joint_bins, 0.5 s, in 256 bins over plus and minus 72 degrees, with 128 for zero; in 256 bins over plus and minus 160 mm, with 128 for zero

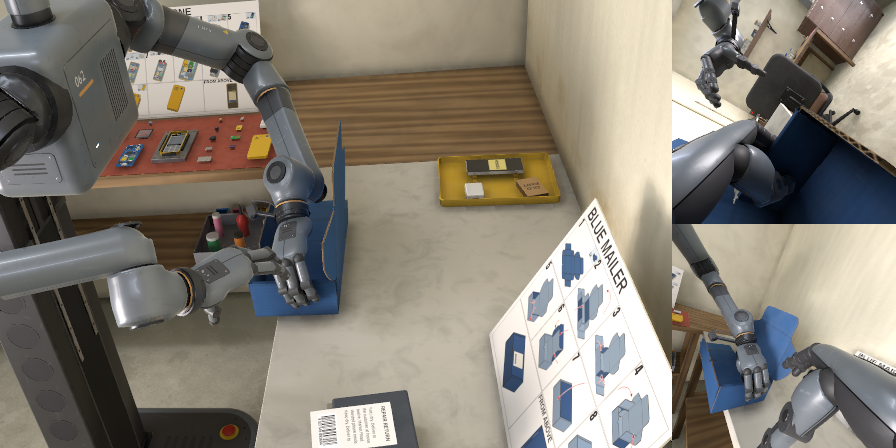R joints -42 68 16 139 112 -35 -41, 366 -225 973, 11 48 -87, 68 61 41, 96, tips 17 -13 122, 29 106 123, 6 107 125, -18 107 121. L joints 46 43 -83 93 -73 14 102, 423 -81 840, 27 -29 -92, 11 96 -27, 7, tips 16 -36 123, 25 -60 124, 6 -60 124, -14 -62 121. Torso joints 717. Base. Camera 660 -1117 1686, -13 82 -55, 99 9 -10

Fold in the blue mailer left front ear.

128 128 128 128 128 128 128 255 128 128 128 128 128 128 128 128 128 128 128 128 130 128 126 128 127 126 132 30 128 132 129 128 125 129 128 126 128 128 126 128 128 128 128 128
